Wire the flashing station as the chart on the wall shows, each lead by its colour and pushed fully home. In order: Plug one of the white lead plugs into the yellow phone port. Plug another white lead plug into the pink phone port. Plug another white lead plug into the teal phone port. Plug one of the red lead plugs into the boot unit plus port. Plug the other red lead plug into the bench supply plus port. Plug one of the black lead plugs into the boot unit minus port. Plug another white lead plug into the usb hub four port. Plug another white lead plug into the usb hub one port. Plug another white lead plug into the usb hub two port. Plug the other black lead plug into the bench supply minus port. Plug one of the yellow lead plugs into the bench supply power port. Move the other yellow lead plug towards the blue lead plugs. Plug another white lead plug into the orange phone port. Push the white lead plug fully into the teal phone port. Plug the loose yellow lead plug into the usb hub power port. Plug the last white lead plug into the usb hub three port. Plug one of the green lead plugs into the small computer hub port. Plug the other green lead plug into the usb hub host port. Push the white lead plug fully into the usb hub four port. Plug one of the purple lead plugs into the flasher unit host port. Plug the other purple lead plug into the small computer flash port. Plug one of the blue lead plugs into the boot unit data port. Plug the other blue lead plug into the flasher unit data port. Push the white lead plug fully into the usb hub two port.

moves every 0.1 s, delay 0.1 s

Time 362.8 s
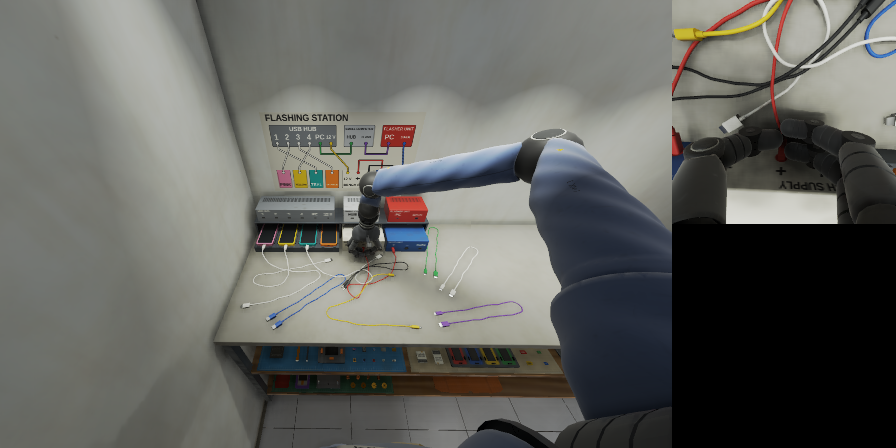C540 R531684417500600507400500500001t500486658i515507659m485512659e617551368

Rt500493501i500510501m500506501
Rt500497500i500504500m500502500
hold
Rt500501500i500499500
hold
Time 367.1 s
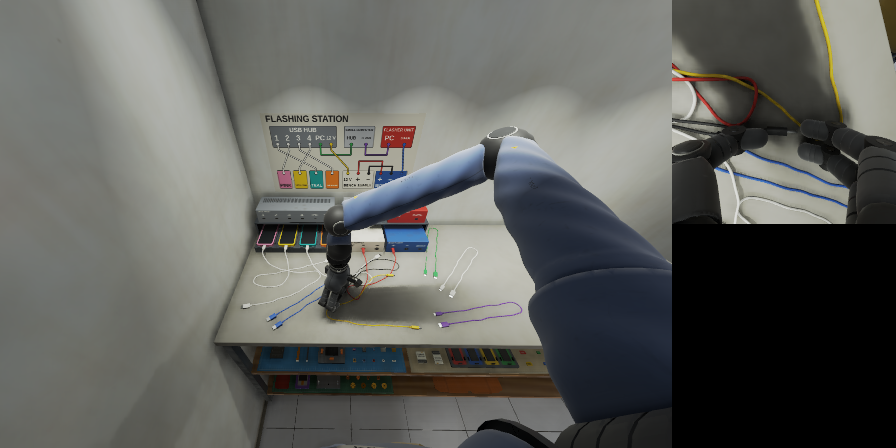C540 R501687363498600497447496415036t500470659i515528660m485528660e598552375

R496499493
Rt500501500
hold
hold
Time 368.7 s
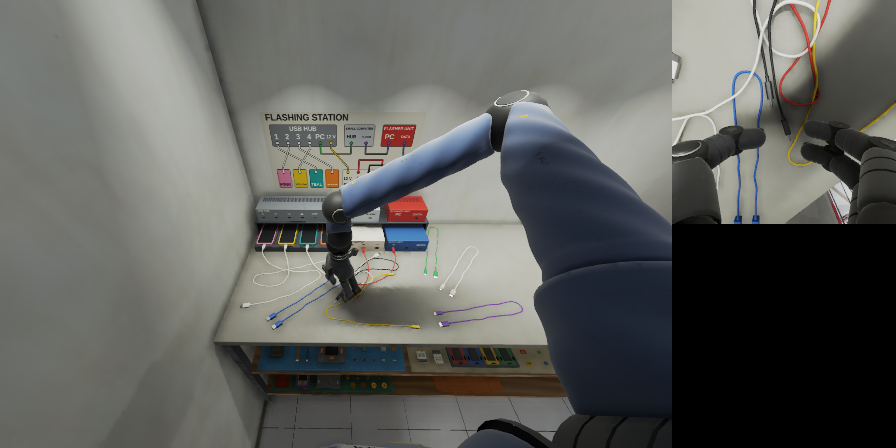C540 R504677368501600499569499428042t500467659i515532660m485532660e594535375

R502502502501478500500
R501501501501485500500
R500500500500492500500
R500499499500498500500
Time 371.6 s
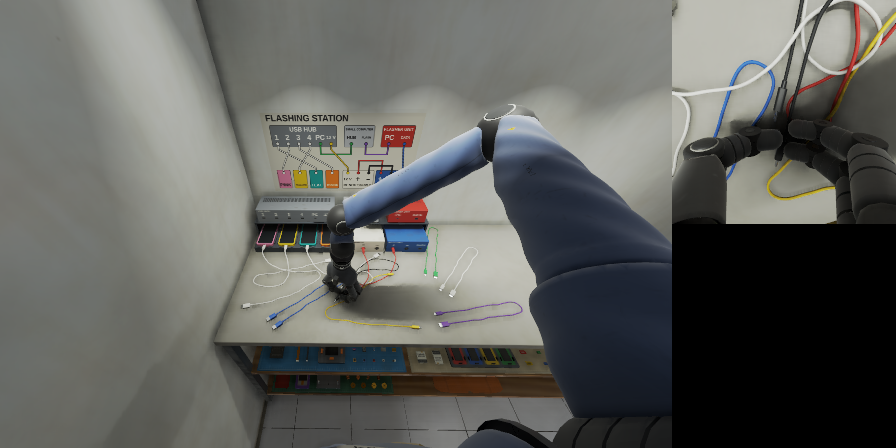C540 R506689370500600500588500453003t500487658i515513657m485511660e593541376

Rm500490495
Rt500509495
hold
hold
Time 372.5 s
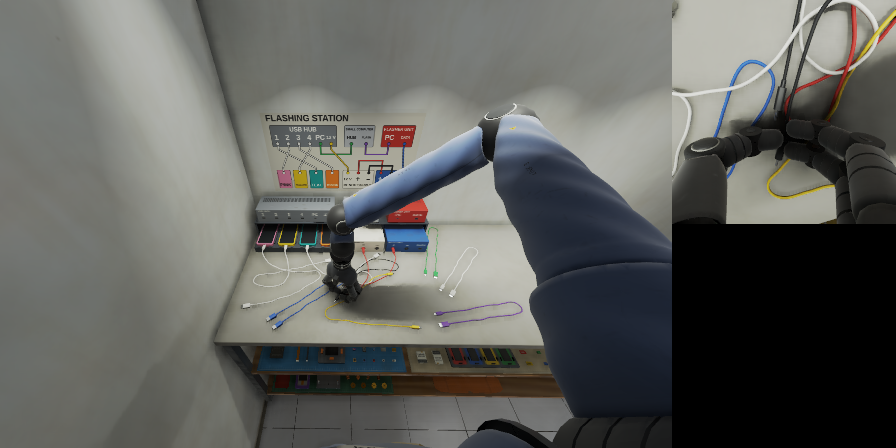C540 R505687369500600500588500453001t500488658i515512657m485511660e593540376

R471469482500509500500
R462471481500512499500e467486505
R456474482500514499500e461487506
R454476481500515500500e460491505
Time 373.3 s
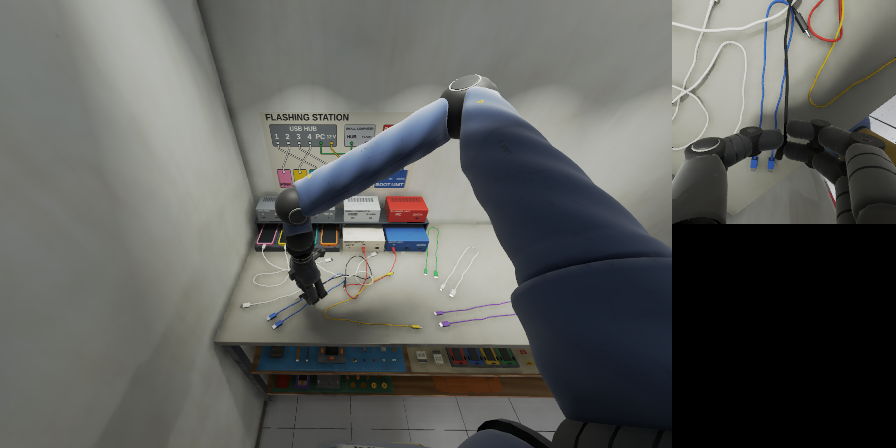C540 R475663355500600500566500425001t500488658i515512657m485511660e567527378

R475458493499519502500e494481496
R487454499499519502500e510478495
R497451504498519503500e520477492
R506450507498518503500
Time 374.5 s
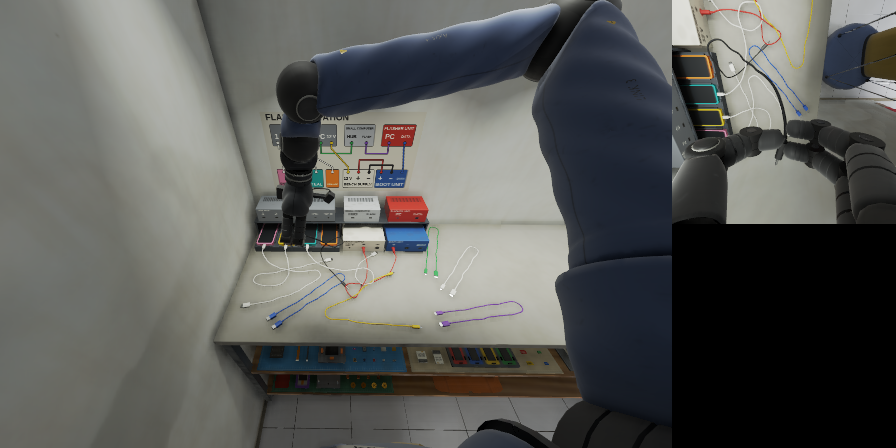C540 R475602362486599502490500401001t500488658i515511657m485511660e593498365

R520456515501518504500e534487481
R522458517502519504500e533489481
R524460517502519503500e531490481
R525463519502519503500e530492481
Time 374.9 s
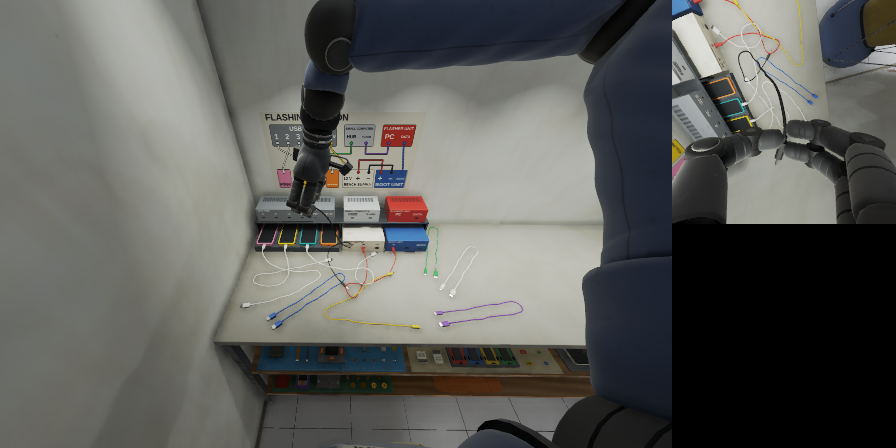C540 R484583370481598508463500407001t500488658i515512657m485511660e607492356

R526465520502519503500e529494481
R528467521502519503500e528495481
R529468522503519503500e526493480
R530471521504519502500e523483474
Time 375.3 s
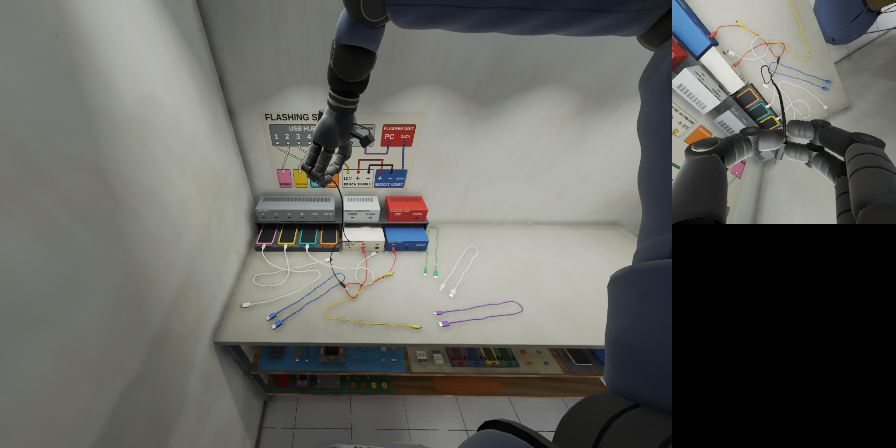C540 R496568380479596516438499422001t500488658i515512657m485511660e620488348

R529472521504519502500e520482474
R528471521504519502500e517483476
R529472521504518501500e513475470
R527471520504518501500e508469467
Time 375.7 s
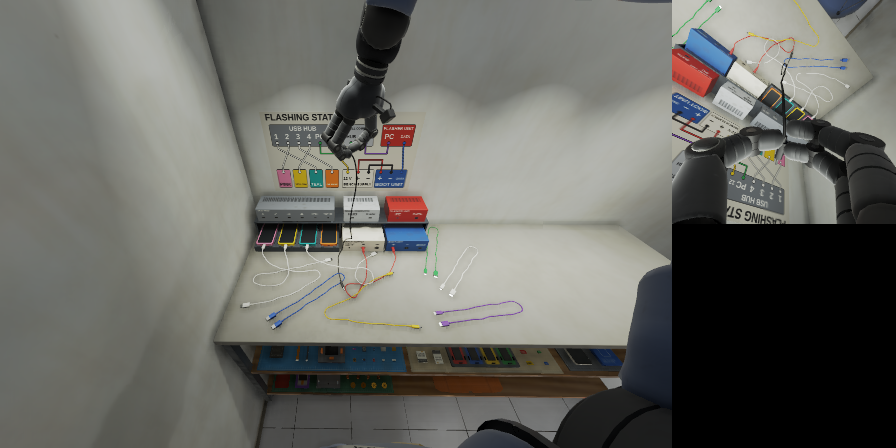C540 R509556390481594527418499443001t500488658i515512657m485511660e628480337

R525467518504518501500e506478475
R521462514505516501500e504485483
R516458510505513501500e501486485
R509458505504510500500e495478481
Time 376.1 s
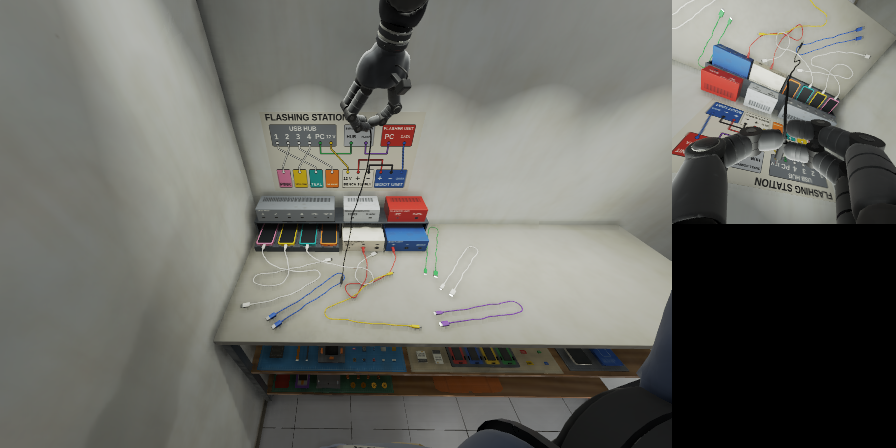C540 R521542399486592536406499466001t500488658i515512657m485511660e631469326

R503462500503507500500e490470475
R499470498503505500500e491472475
R499480497502503499500e494482482
R500490498501502499500e497492491
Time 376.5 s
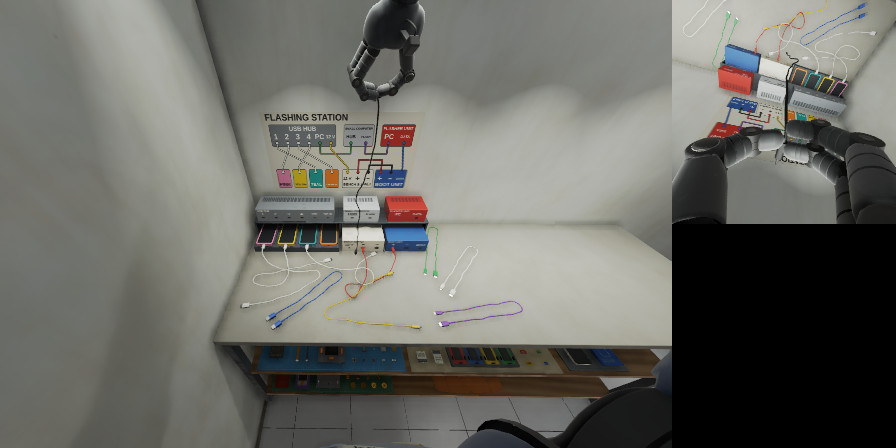C540 R524526401490590542403499477001t500488658i515512657m485511660e628458315

R501496500e501499497
R500498500e503501500
Re503502501
hold
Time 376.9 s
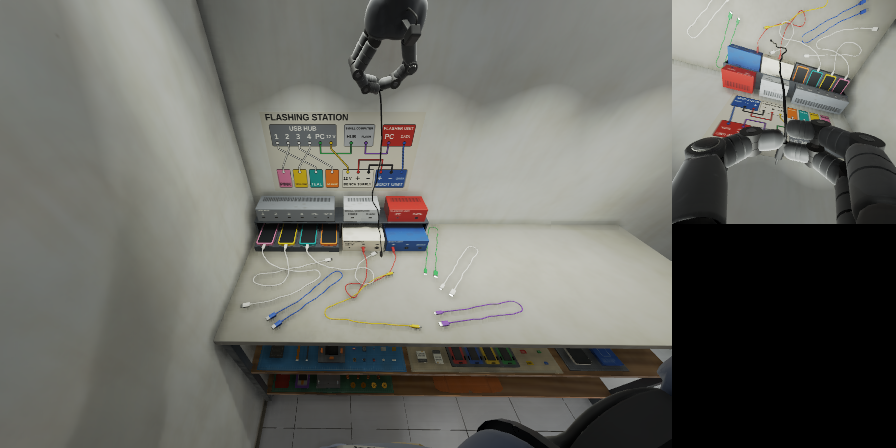C540 R525523401491590542402500479001t500488658i515512657m485511660e626455313

hold
hold
R497498498
hold
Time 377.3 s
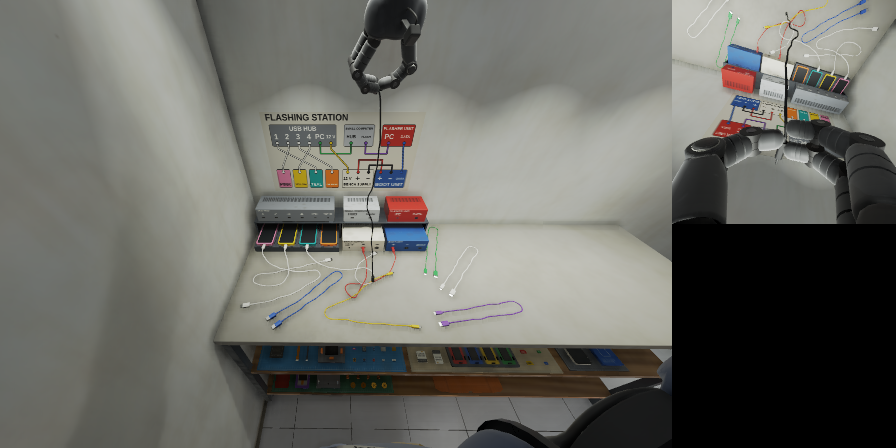C540 R525523401491590543402500479001t500488658i515512657m485511660e626455313

hold
hold
hold
hold
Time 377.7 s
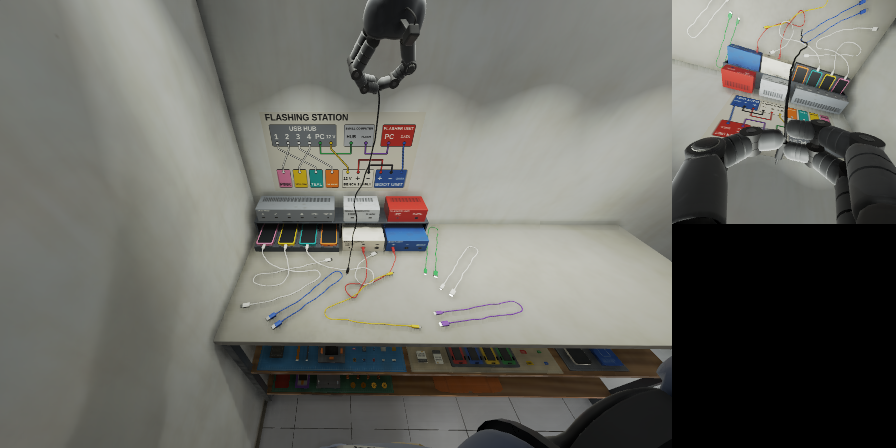C540 R524523401491590543402500479001t500488658i515512657m485511660e626454313

hold
hold
hold
hold
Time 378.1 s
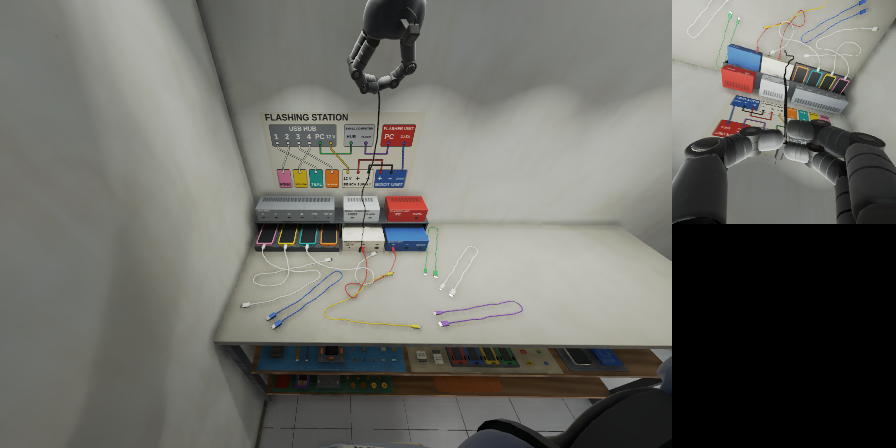C540 R524523401491590543402500479001t500488658i515512657m485511660e626454313

hold
hold
hold
hold
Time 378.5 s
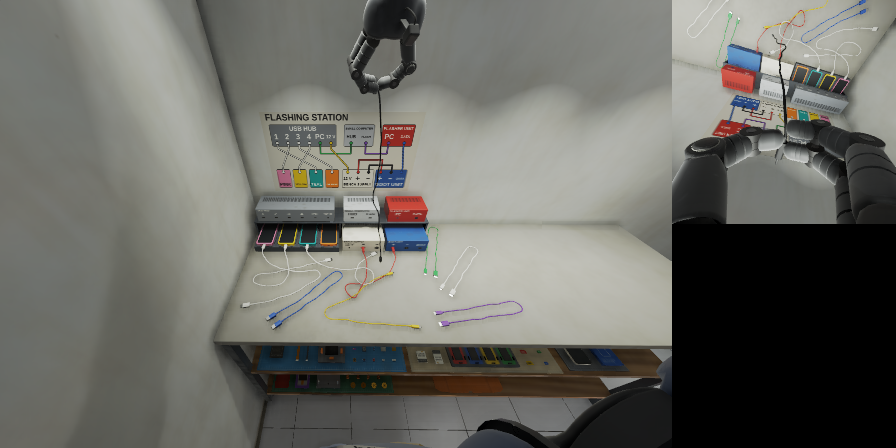C540 R524523401491590543402500479001t500488658i515512657m485511660e626454313

hold
hold
hold
hold
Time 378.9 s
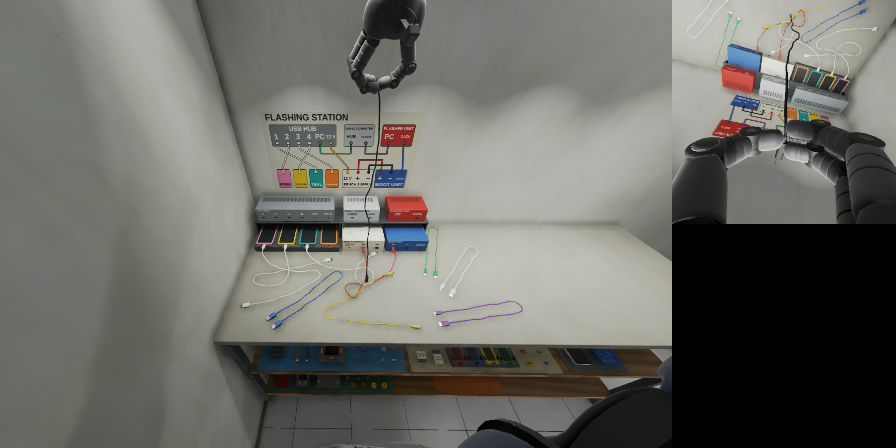C540 R524523401491590543402500479001t500488658i515512657m485511660e626454313

hold
hold
hold
hold
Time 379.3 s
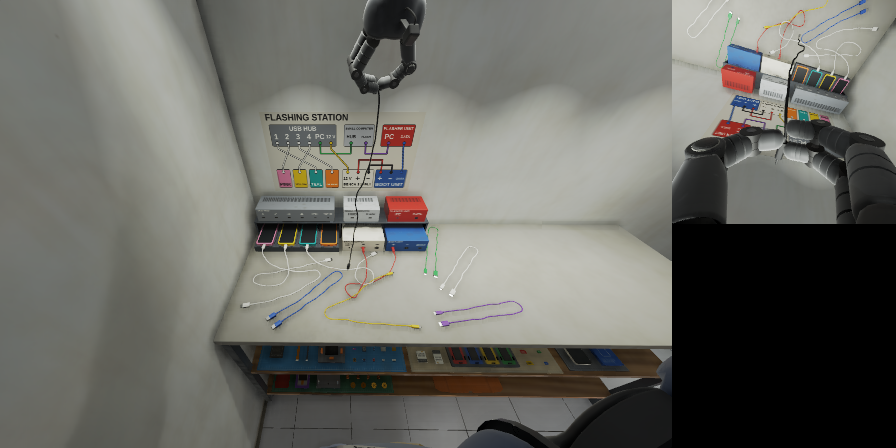C540 R524523401491590543402500479001t500488658i515512657m485511660e626454313

hold
hold
hold
hold
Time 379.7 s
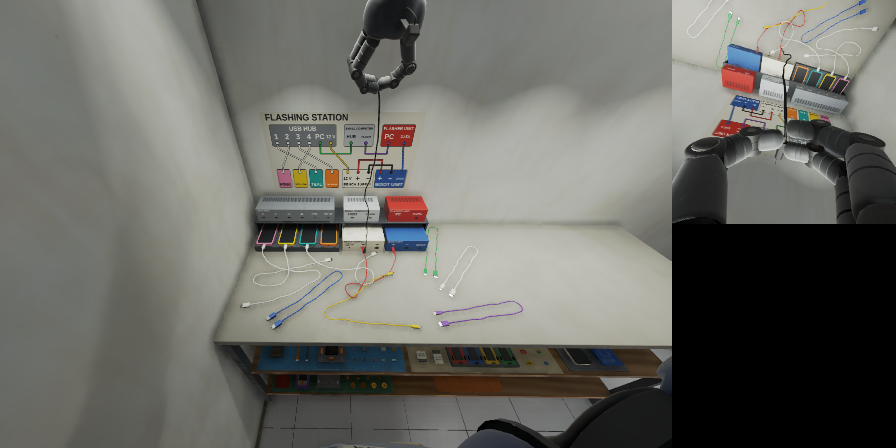C540 R524523401491590543402500479001t500488658i515512657m485511660e626454313

hold
hold
hold
hold
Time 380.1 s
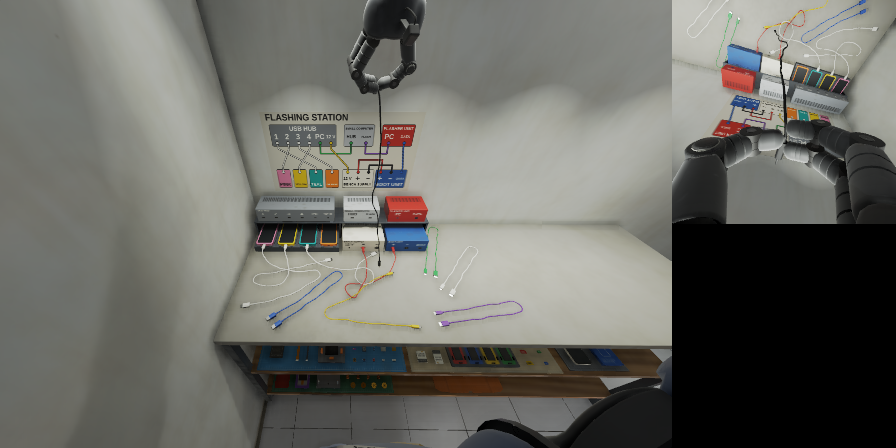C540 R524523401491590543402500479001t500488658i515512657m485511660e626454313

hold
hold
hold
hold
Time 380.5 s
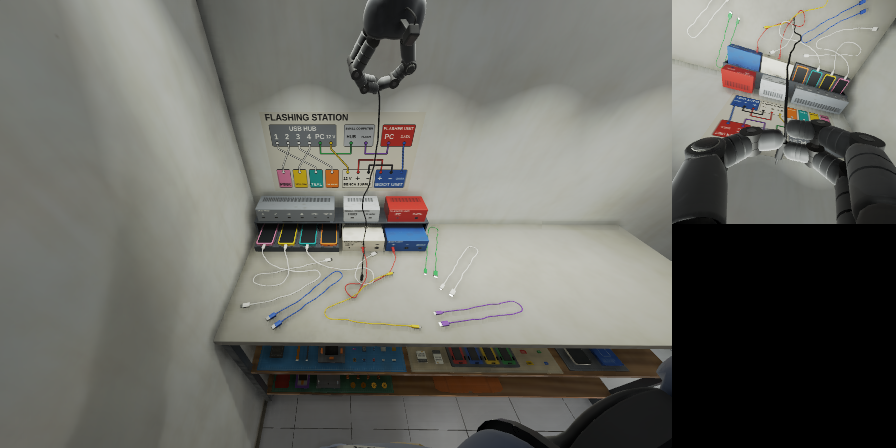C540 R524523401491590543402500479001t500488658i515512657m485511660e626454313

hold
hold
hold
hold
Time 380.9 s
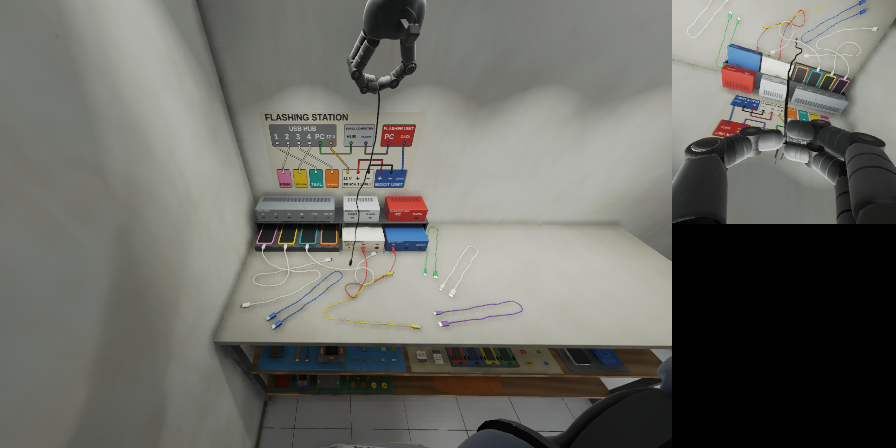C540 R524523401491590543402500479001t500488658i515512657m485511660e626454313

hold
hold
hold
hold
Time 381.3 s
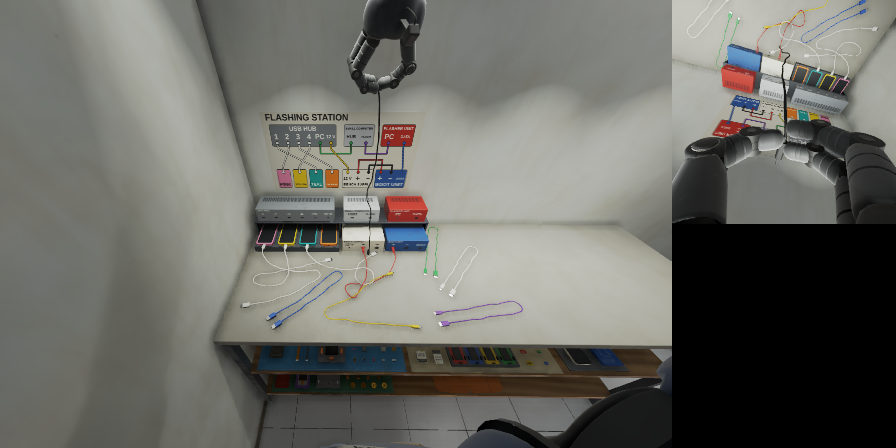C540 R524523401491590543402500479001t500488658i515512657m485511660e626454313

hold
hold
hold
hold
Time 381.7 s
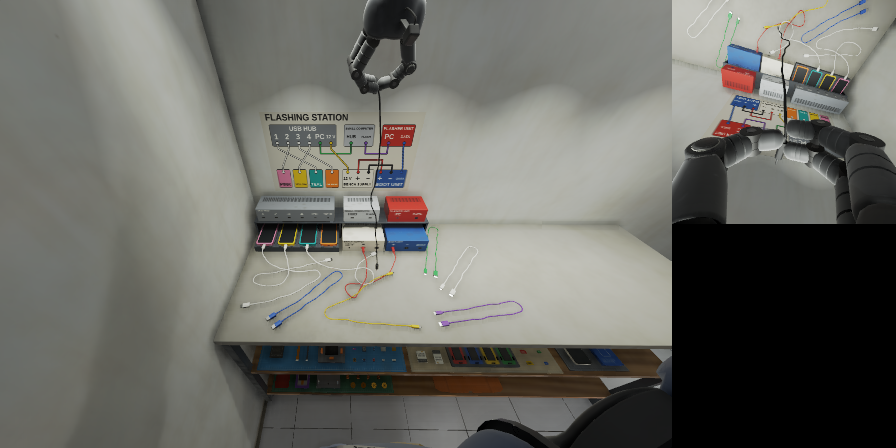C540 R524523401491590543402500479001t500488658i515512657m485511660e626454313

hold
hold
hold
hold
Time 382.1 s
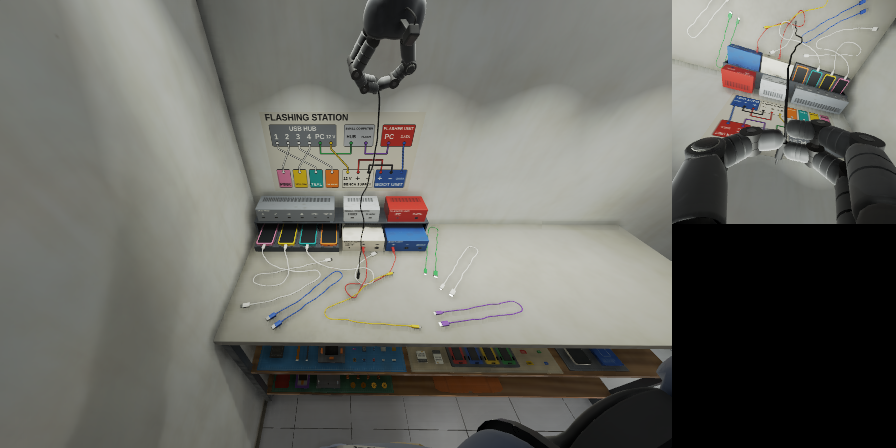C540 R524523401491590543402500479001t500488658i515512657m485511660e626454313

hold
hold
hold
hold
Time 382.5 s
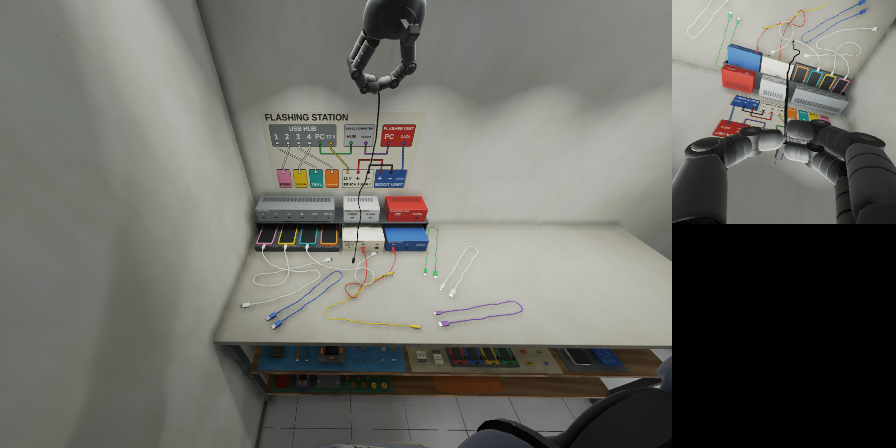C540 R524523401491590543402500479001t500488658i515512657m485511660e626454313

hold
hold
hold
hold
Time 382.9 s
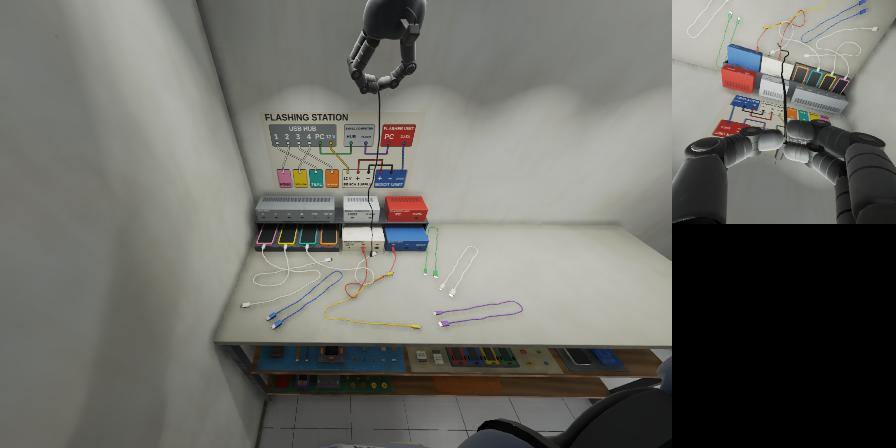C540 R524523401491590543402500479001t500488658i515512657m485511660e626454313

hold
hold
hold
hold
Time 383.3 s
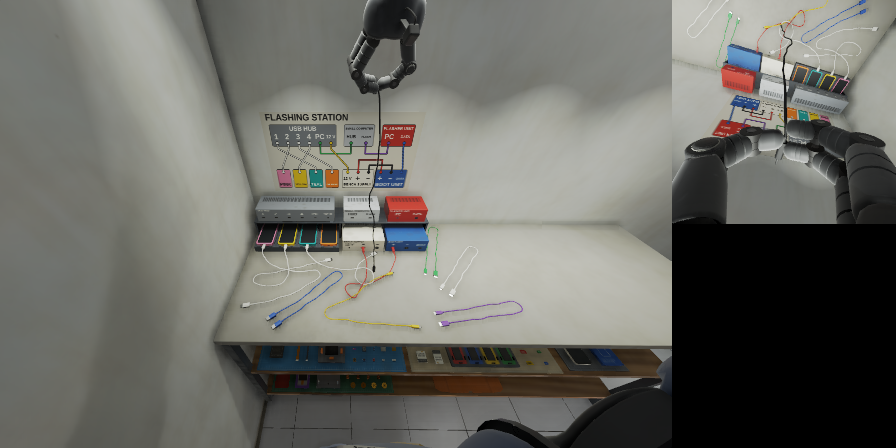C540 R524523401491590543402500479001t500488658i515512657m485511660e626454313

hold
hold
hold
hold
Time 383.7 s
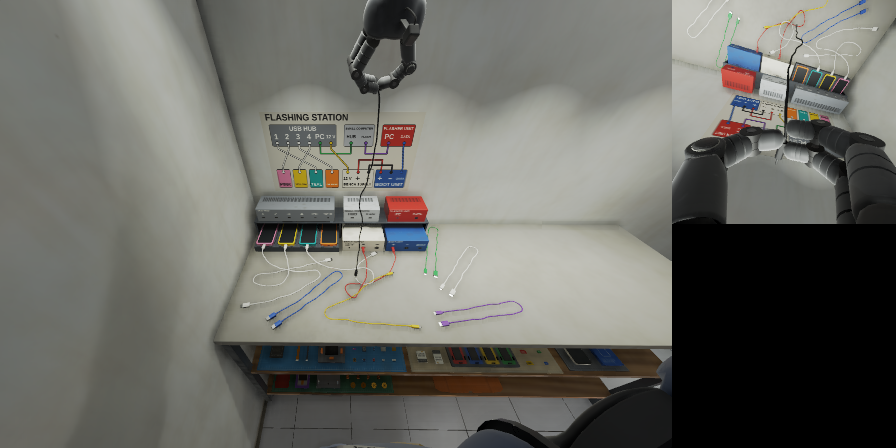C540 R524523401491590543402500479001t500488658i515512657m485511660e626454313

hold
hold
hold
hold
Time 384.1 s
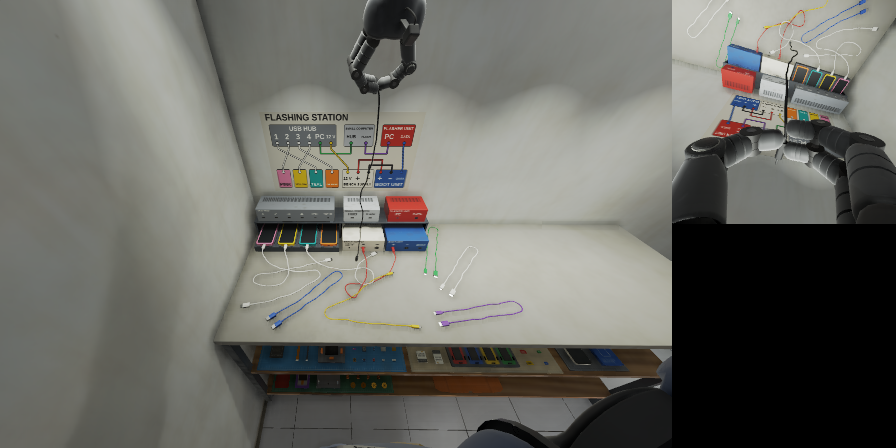C540 R524523401491590543402500479001t500488658i515512657m485511660e626454313

hold
hold
hold
hold
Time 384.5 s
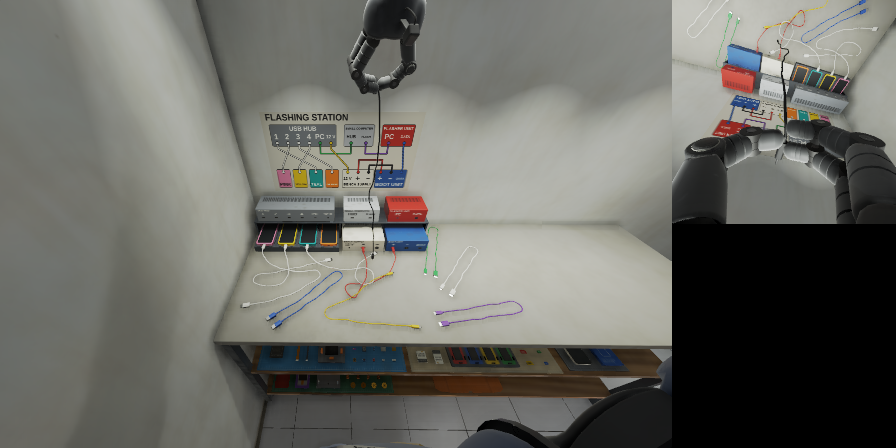C540 R524523401491590543402500479001t500488658i515512657m485511660e626454313

hold
hold
hold
hold
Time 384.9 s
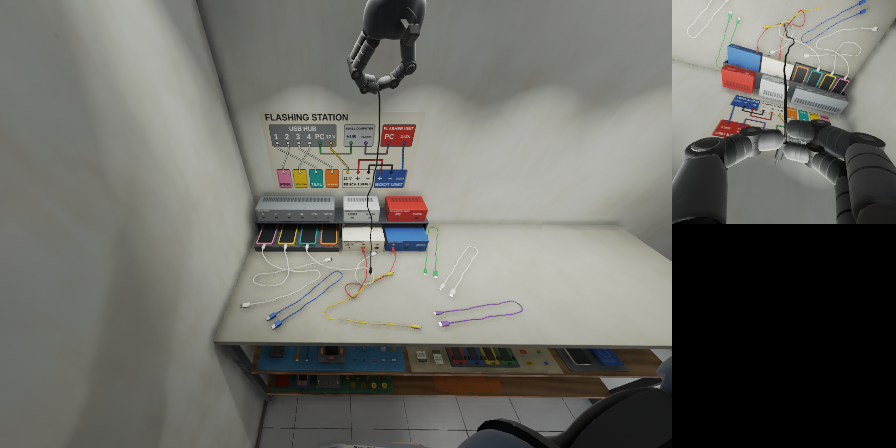C540 R524523401491590543402500479001t500488658i515512657m485511660e626454313

hold
hold
hold
R498498486e503495489
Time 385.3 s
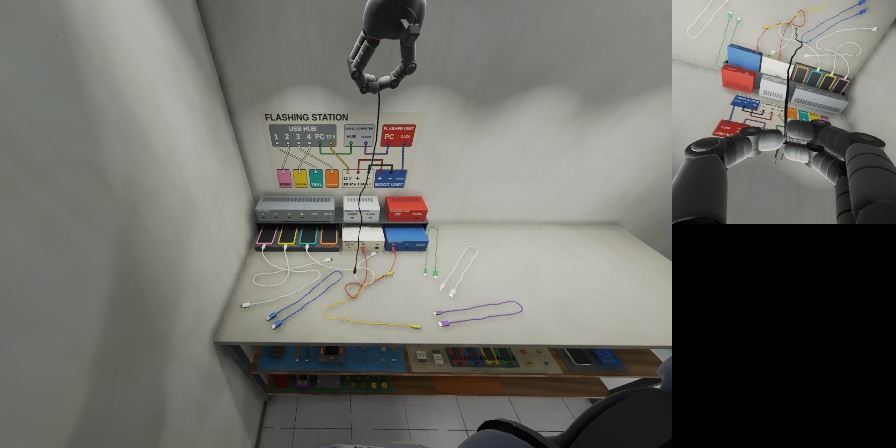C540 R524523401491590543402500479001t500488658i515512657m485511660e626454313

R496498474500501500500e503488479
R495498469500502500500e504490481
R495499470500502500500e505495488
R495499472500502500500e506498492
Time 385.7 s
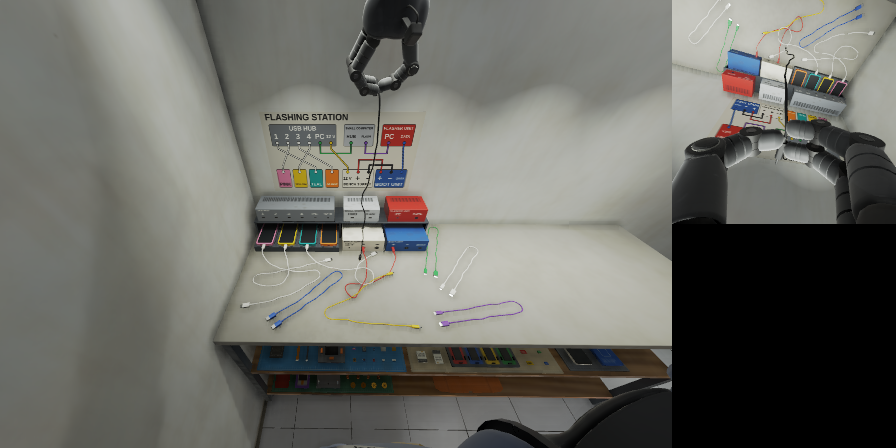C540 R523523393492590543402500481001t500488658i515512657m485511660e626450306

R496499473499502500500e506499492
R496499472499502500500e505499491
R495499471e504498491
R495498471500502500500e504498492
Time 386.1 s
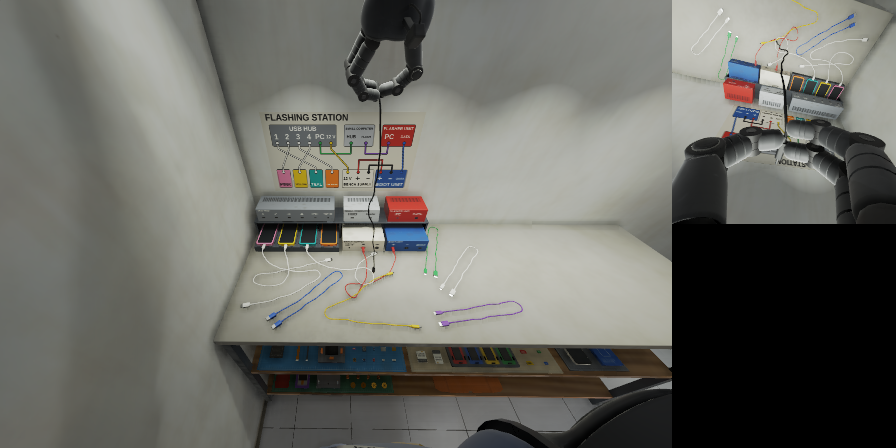C540 R522523381493590543401500484001t500488658i515512657m485511660e627448301

R495498471e504498492
R495499471499502500500e503498492
R495499472e503497491
R495499472499501500500e503497491
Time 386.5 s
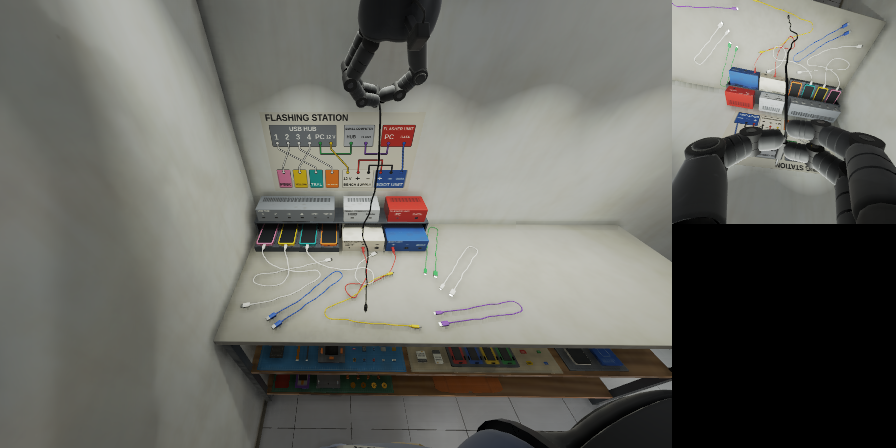C540 R520523369494590544401500486001t500488658i515512657m485511660e628446297

R495500473499502500500e502498492
R497506483
R498513494
R499516499
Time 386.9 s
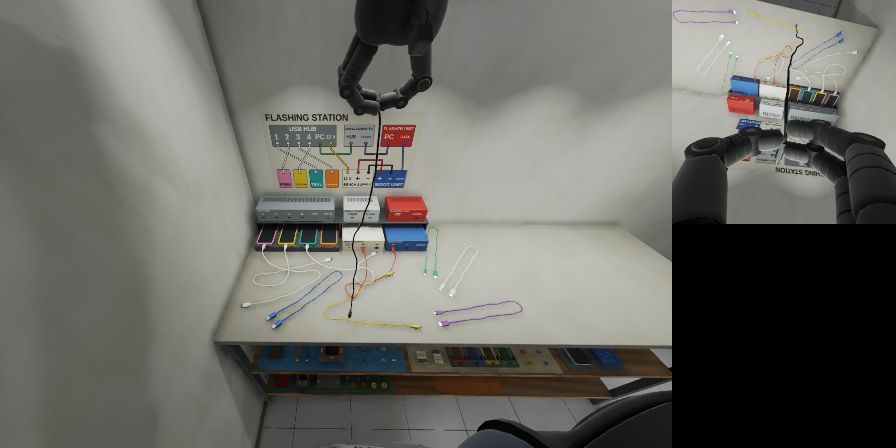C540 R519524359495590544401500489001t500488658i515512657m485511660e628444294

R501517500
R508519499498500500500
R515522498496501500500e515513505
R520524498496502499500e517514505
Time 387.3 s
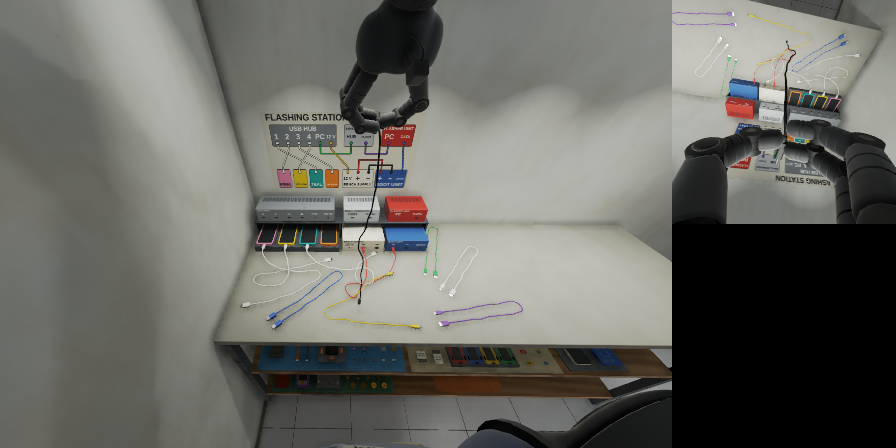C540 R521533359495591542401500489001t500488658i515512657m485511660e630448298

R520525498496503499500e517517507
R519525499495503500500e518519508
R517523499496502500500
R510513498498501499500
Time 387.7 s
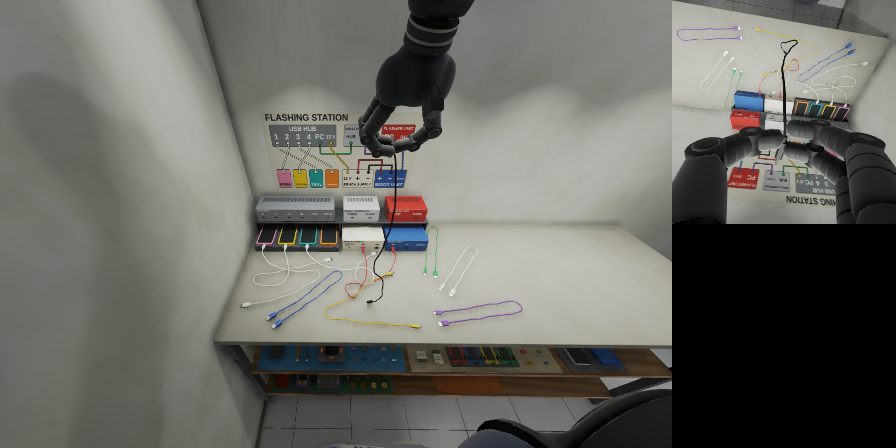C540 R530545359497593536400500493001t500488658i515512657m485511660e636454300

hold
hold
R498498498
hold
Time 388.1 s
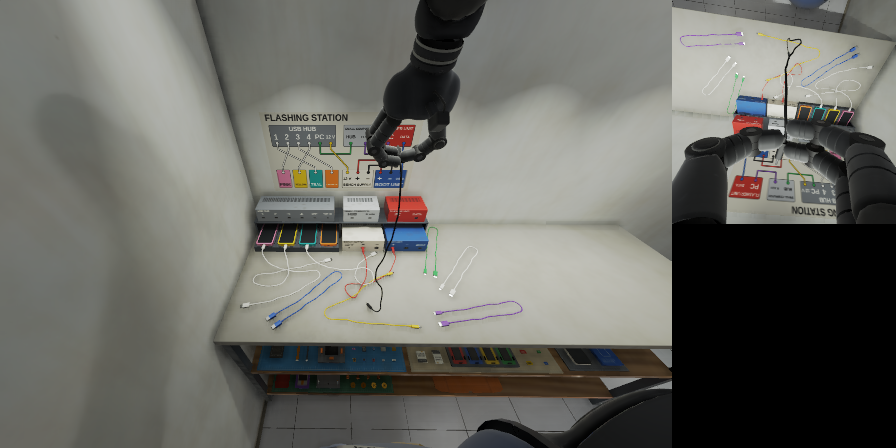C540 R532548359498594534400500493001t500488658i515512657m485511660e638456301

hold
R500499500
R501500500
hold
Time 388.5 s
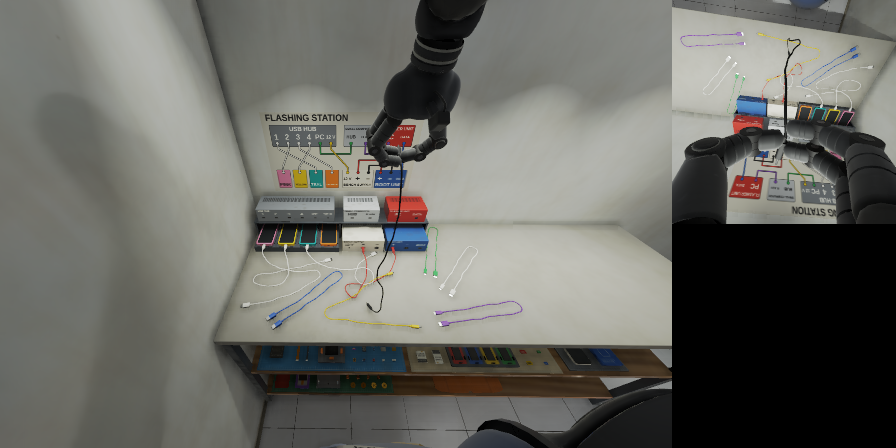C540 R533548359498594534400500493001t500488658i515512657m485511660e638456301

hold
hold
hold
hold
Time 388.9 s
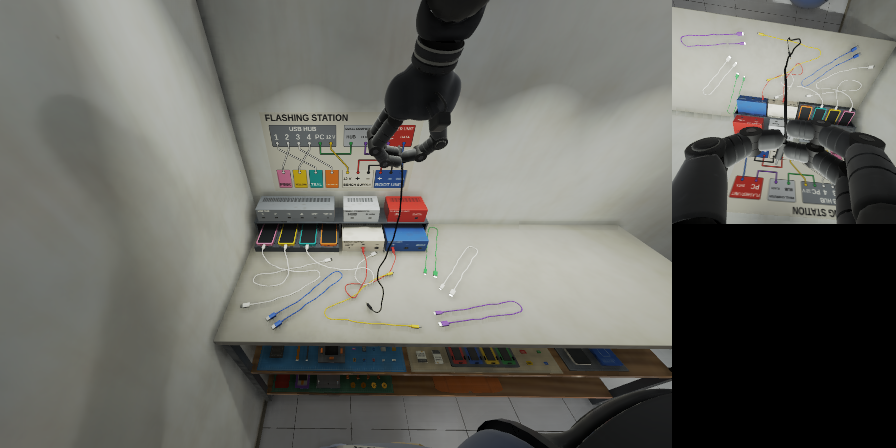C540 R533549359498594534400500493001t500488658i515512657m485511660e638456301

hold
hold
hold
hold
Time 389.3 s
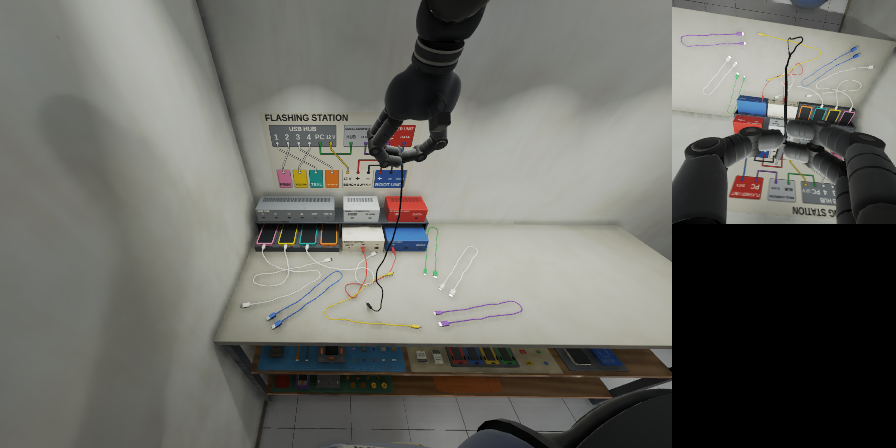C540 R533549359498594534400500493001t500488658i515512657m485511660e638456301

hold
hold
hold
hold
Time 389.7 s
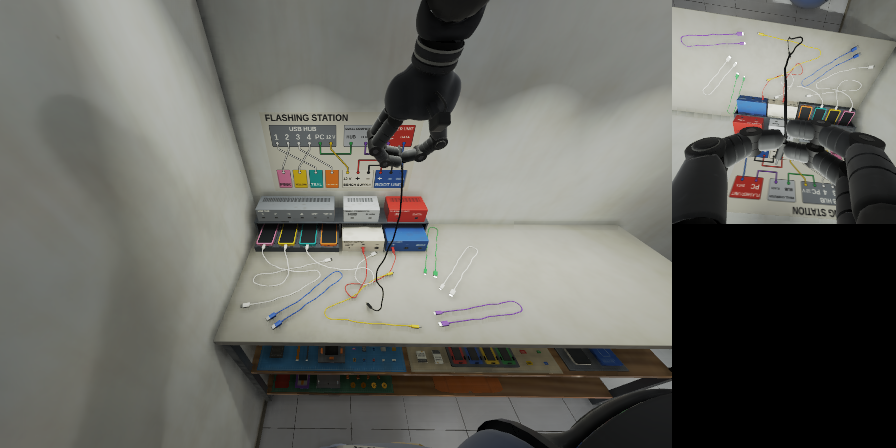C540 R533549359498594534400500493001t500488658i515512657m485511660e638456301

hold
hold
hold
hold
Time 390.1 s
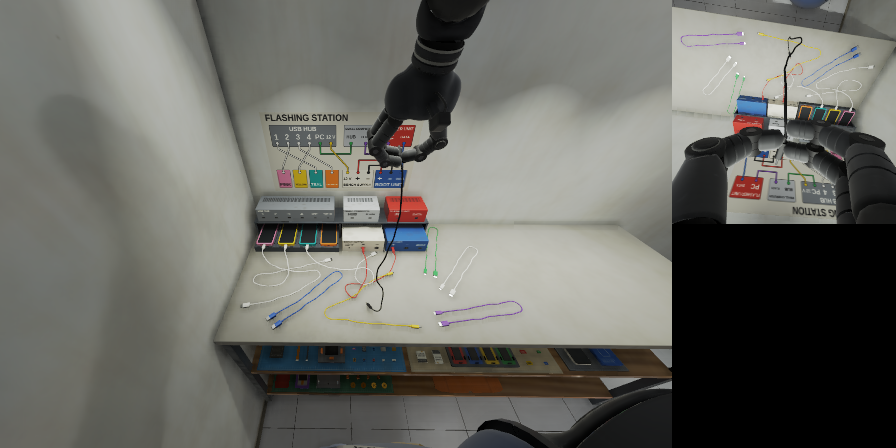C540 R533549359498594534400500493001t500488658i515512657m485511660e638456301

hold
hold
hold
hold
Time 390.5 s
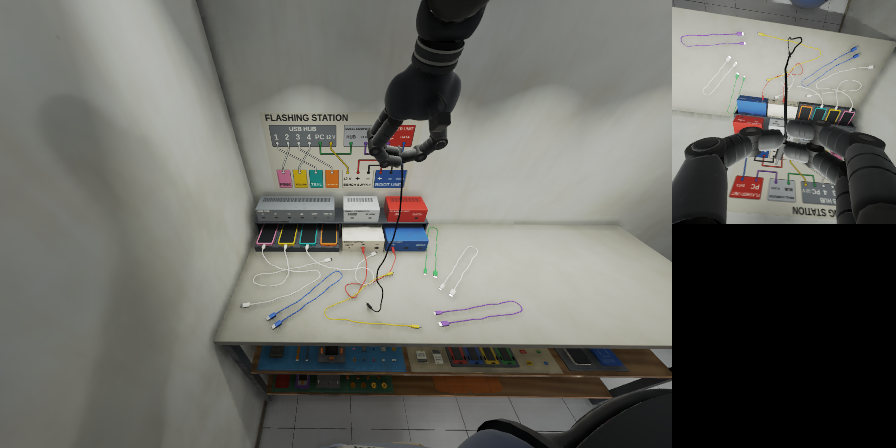C540 R533549359498594534400500493001t500488658i515512657m485511660e638456301

hold
hold
hold
hold
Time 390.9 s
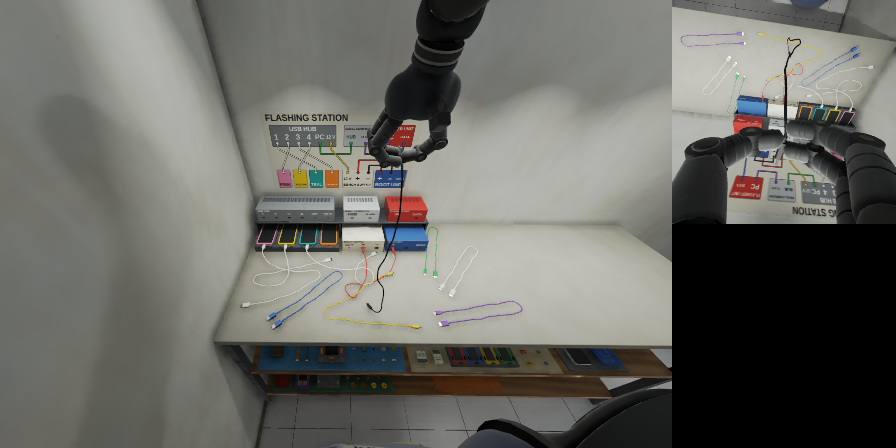C540 R533549359498594534400500493001t500488658i515512657m485511660e638456301

hold
hold
hold
hold
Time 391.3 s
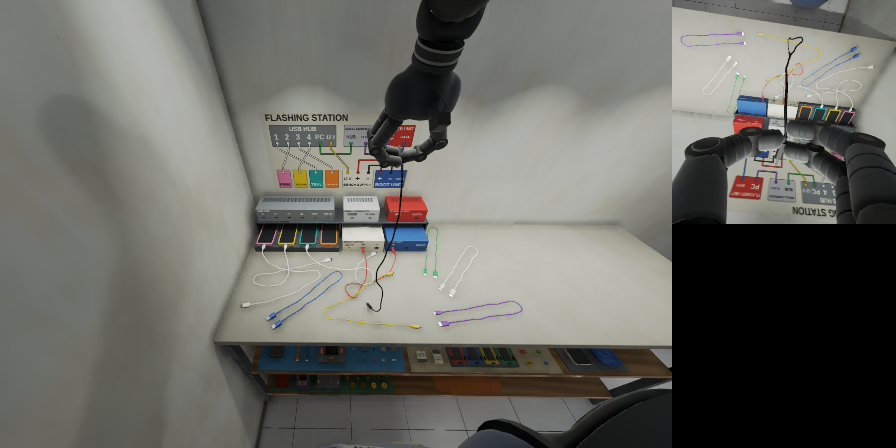C540 R533549359498594534400500493001t500488658i515512657m485511660e638456301

hold
hold
hold
hold
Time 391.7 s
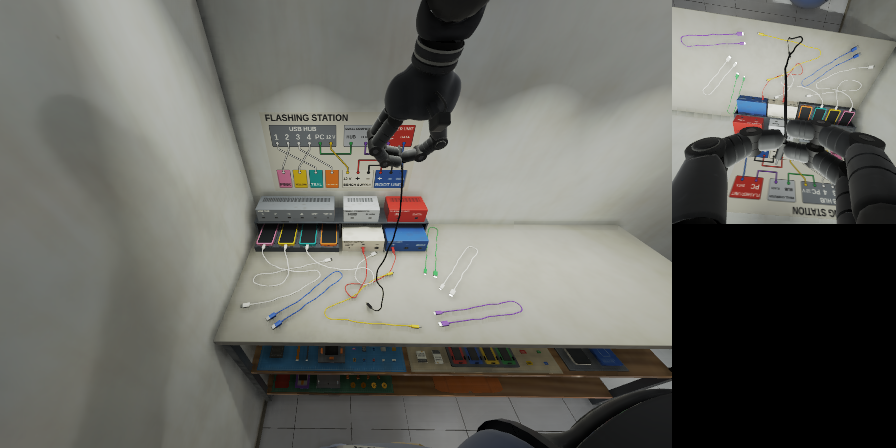C540 R533549359498594534400500493001t500488658i515512657m485511660e638456301

hold
hold
hold
hold
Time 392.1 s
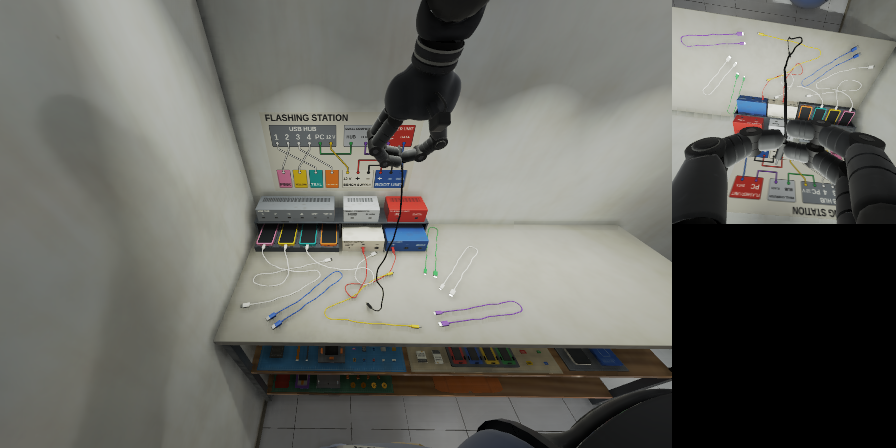C540 R533549359498594534400500493001t500488658i515512657m485511660e638456301

hold
hold
hold
hold
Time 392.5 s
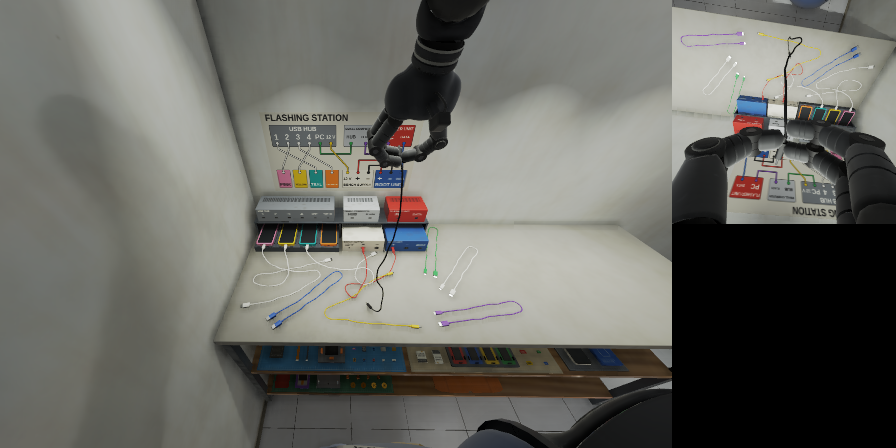C540 R533549359498594534400500493001t500488658i515512657m485511660e638456301

hold
hold
hold
hold
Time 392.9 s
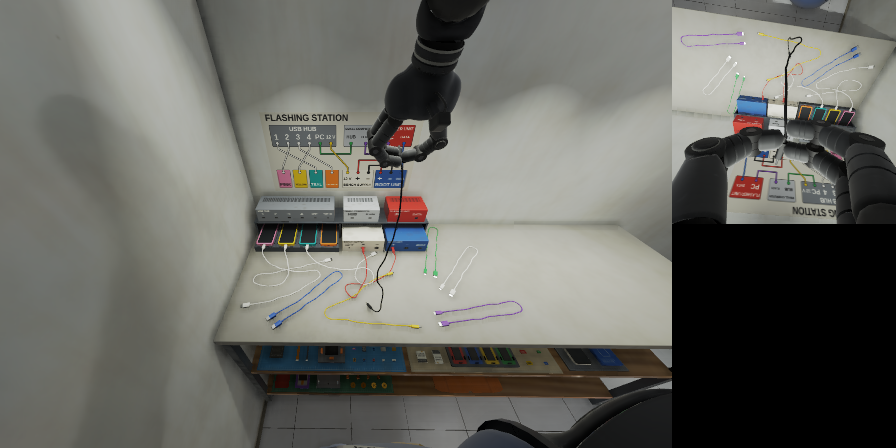C540 R533549359498594534400500493001t500488658i515512657m485511660e638456301

hold
hold
hold
hold
